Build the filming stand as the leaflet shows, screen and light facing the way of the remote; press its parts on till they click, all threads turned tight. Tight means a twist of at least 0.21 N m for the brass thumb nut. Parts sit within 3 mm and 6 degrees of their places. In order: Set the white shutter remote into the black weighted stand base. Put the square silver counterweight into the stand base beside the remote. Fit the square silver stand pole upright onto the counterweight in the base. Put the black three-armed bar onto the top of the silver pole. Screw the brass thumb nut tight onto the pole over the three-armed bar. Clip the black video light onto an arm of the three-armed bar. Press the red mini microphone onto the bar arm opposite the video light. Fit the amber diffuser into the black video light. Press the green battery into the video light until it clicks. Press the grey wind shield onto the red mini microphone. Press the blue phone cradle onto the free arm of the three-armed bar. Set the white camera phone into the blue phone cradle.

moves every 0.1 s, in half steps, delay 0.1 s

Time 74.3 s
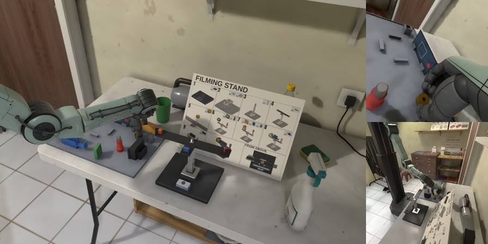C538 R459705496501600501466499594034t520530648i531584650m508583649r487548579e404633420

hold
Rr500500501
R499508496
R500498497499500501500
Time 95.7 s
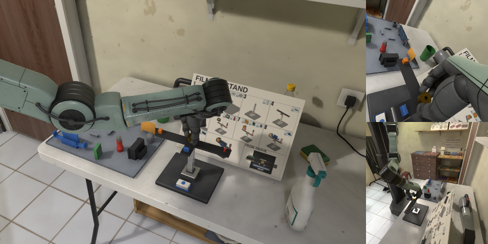C538 R512662442500600500484500599021t519533648i531573650m508574650r487549578e437609399

R500500500500546500500t501508499i499495499m500496499r500500496
R500500500500554500500t501509498i499495498r500500497
R500500500499564499500t501510498i499494498m500495498r500500497
R497500500499570499500t501511497m500494498r500501497
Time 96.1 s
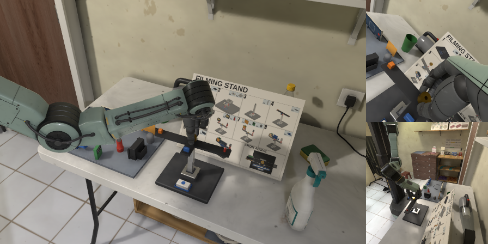C538 R512662442499600499526501597020t519534649i531573650m508574650r487549573e426622398

R497500500500572500500t501513497i499493498m500494497r500501497
R500500500500572500500t502512497r500501497
R499500501499572499500i498493498m500493497r500501497
R497500500499572499500
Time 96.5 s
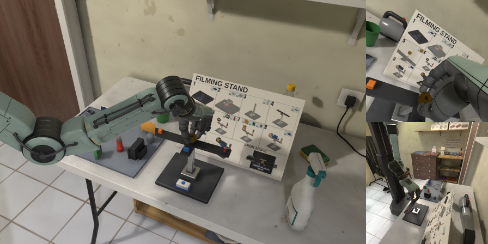C538 R512662442499600500574501568020t519535648i531572650m508575650r487550569e414633400

R497500500500570500500
R499500501500570500500r500501499
R499500501497570500500
R497500500497570500500
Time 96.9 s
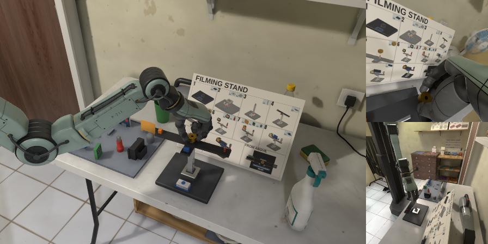C538 R512662442499600501598500520020t519535648i531573650m508575650r487551568e408636405

R497500500497572500500
R497500500499574501500
R497500500499574501500
R497500500497574503500
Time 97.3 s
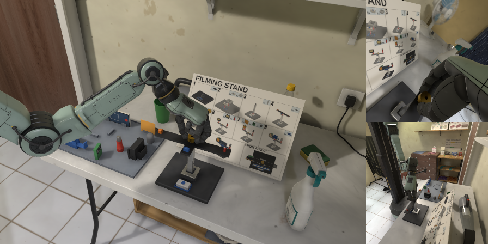C538 R512662442500600502593500464020t519535648i531573650m508575650r487551568e409633412

R497500503497576503500
R497500503497574503500
R496500501497570503500
R496500501497568503500
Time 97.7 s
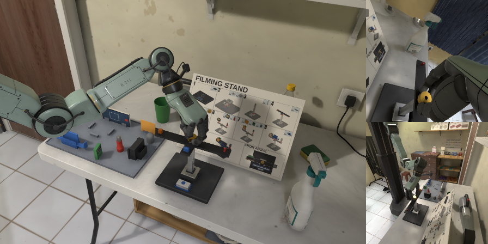C538 R512662442501600501559501419020t519535648i531573650m508575650r487551568e417623422

R497500503499562501500
R497500503499552501500
R497500503500542503500
R497500503500540503500
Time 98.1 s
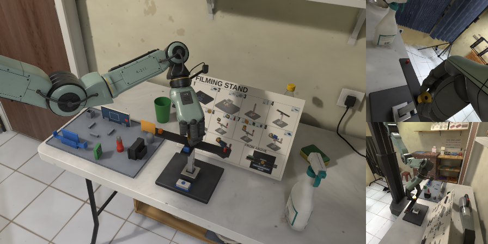C538 R512662442501600501522500402020t519535648i531573650m508575650r487551568e426610428

R497500503500540503500
R497500503500528503500
R496500501500512503500
hold
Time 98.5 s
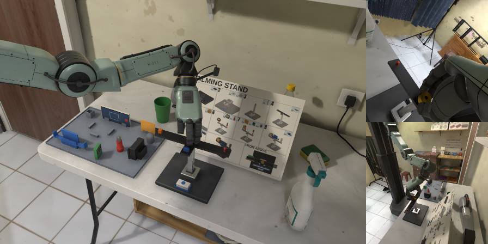C538 R512662442501600500501500400020t519535648i531573650m508575650r487551568e432599430

hold
R497498503t502508498i499494498m500495498
Rt500502500i500498500m500499500
Rt500499500i500501500m500501500
hold
Rt500499500i499501500m500501500
R497500500500496500500t500499500
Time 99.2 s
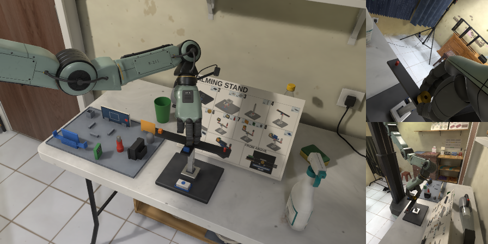C538 R512662442500600500501500400023t520533649i531575651m508577650r487551568e433599431

R499500501500482500500t500496500i499503500m500503500
R499500501500466500500t500495500i500507499m500506499r500499504
R497500500500460500500t500497500i500508498m500507499r500499506
R497500500500460500500i500505499m500504500r500499506
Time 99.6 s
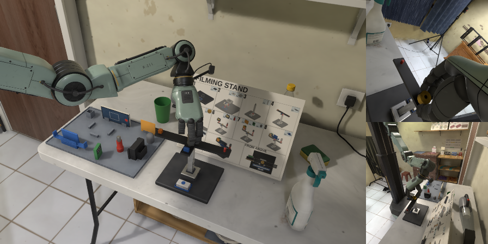C538 R512662442500600501522501402033t520529649i531581650m508582649r487550571e426610428

R500500500500456500500t500501500i500501500m500501500r500499506
R500500500500444500500m500499500r500499506
R500502500500436500500r500499505
R499502499500432500500r500499503
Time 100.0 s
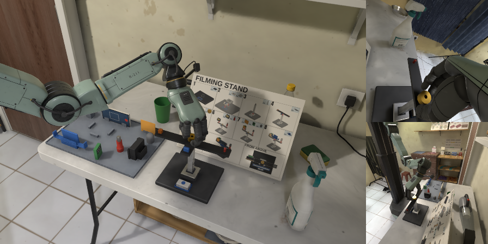C538 R512662443499600500560501420034t520530649i531583650m508583649r487549579e417623422

R499500499500428500500
R500500500501424499500
R500500500501424499500
R500502497501426499500
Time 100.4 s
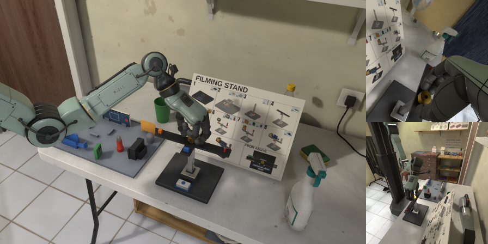C538 R511662443499600500594501466033t520530649i531583650m508583649r487548580e409633413

R500502500501428499500
R500500500501430501500
R501500499501430501500
R501502499503430500500
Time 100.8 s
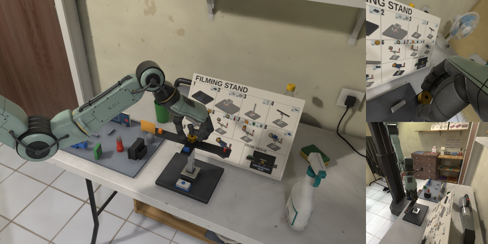C538 R511662442500600499598501520033t520530649i531583650m508583649r487548580e408636405

R500502500503430500500
R501500499501428501500
R501500499501428501500
R500500500503428503500
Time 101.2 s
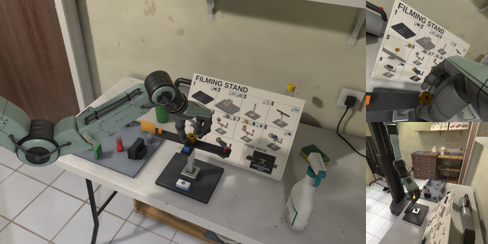C538 R512662442501600499573500569033t520530649i531583650m508583649r487548580e414633400

R500500500503428503500
R501500499501428501500
R501500499500428503500
R500498500500428503500
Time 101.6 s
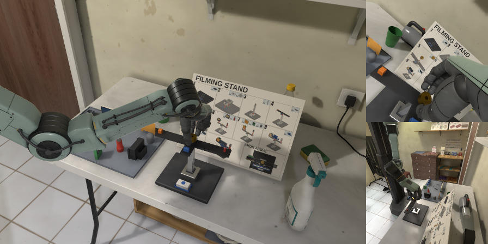C538 R512662442501600499525501597033t520530649i531583650m508583649r487548580e426623398

R500496500501438501500
R500498500501450501500
R499498499500456503500
R499498499499456501500
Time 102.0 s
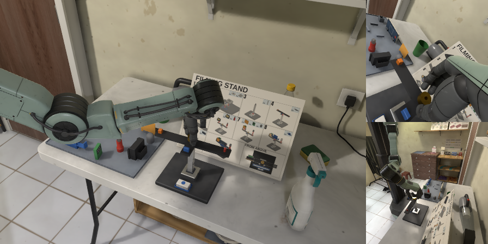C538 R512662442500600500482500598033t520530649i531583650m508583649r487548580e437609399

R500498500500468500500
hold
R500500500500498500500
hold
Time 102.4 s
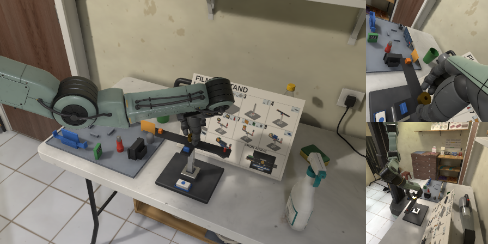C538 R512662442500600500468500595033t520530649i531583650m508583649r487548580e441602401

hold
Rt500504500i500497500m500497500
R499502501t500505500i500496500m500496500
Ri500495500m500496500
Rt500499500i500495500m500496500
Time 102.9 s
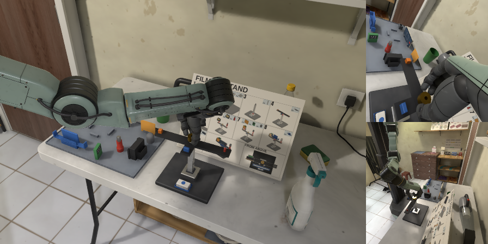C538 R512662442500600500468500595028t520532649i531580650m508580649r487548580e441602401

Ri500495500m500496500
Ri500495500m500496500
Ri500495500m500496500
R500500500i500495500m500496500
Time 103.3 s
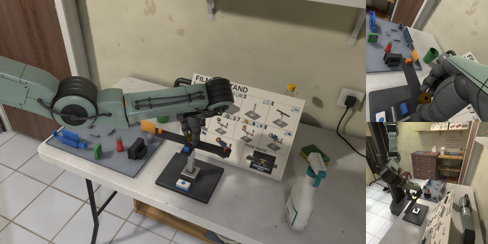C538 R511662443500600500468500595024t520531649i531574650m508575650r487548580e441602401

R501500499500512500500i500495500m500499500
R501500499500530500500t500505499i499499499
R499500499500542500500t500510498i499497499m500497499r500500497
R500500500500546500500t501514497i499496498m499494498r500500496
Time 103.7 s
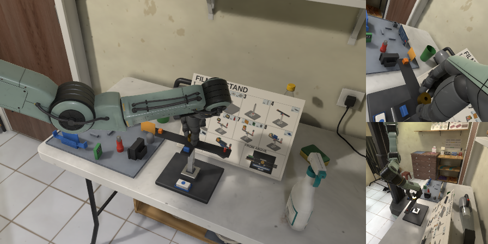C538 R511662443500600499483501599022t519532649i531571650m508575650r487548580e436611399

R501500499500548500500i499495498m499493497
R500502500500558500500t502513497i499493498m499492497r500500496
R500500500500568500500m500491497
R500500500500570500500t501512497r500500497
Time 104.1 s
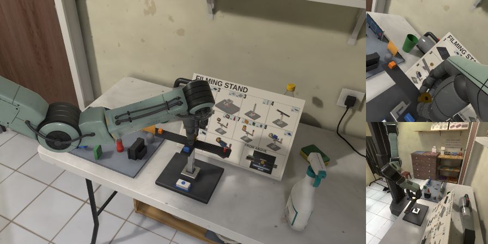C538 R512662443499600499525501597020t520534648i531571650m508574650r487548575e425624398

R500502500500572500500r500501497
R499502499499572499500
R499502499499572499500r500501497
R497502500499572499500
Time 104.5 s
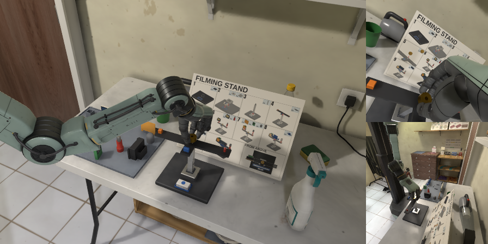C538 R512662443499600500573500569020t520534648i531571650m508574650r487549571e413633400

R497502500497570500500r500501497
R497502500499570501500
R496502499499570501500
R496502499497570500500m499491496r499501499
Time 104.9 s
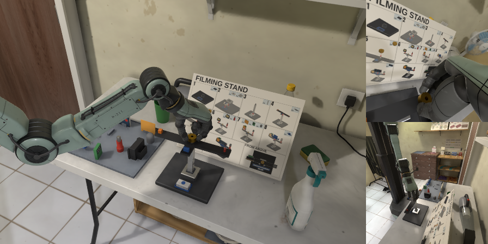C538 R512662443500600501598500521020t519534648i531571650m508575650r487550568e408636405

R494502500497572500500
R494502500499574501500
R494502500497574503500
R496502501497574503500
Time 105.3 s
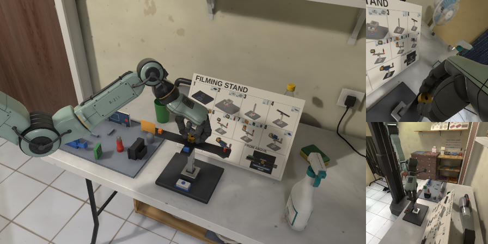C538 R512662442500600502594500465019t520534648i531571650m508575650r486551567e409632413

R496502501497576503500
R494500503497574503500
R494500503497570503500
R494502503499566504500
